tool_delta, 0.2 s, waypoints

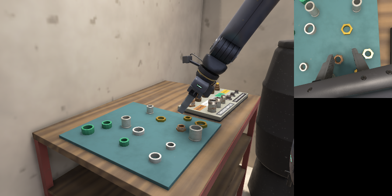R 125 262 675, -46 87 17, 35 0 94, 43. Base. Camera 1168, 0 32 95, 100 0 0

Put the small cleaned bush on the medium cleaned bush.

R485474526502500496500 B501500500
